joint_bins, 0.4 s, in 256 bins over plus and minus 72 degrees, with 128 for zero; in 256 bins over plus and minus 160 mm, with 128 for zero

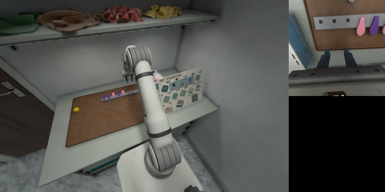R joints 5 46 75 0 55 -2, 723 -58 115, 7 -1 -100, 4 100 0, 35. Torso joints 516. Base. Camera -4 117 707, 61 -28 -74, -41 -91 0

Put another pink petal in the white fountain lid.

117 131 134 128 124 141 82 128 128 128 128
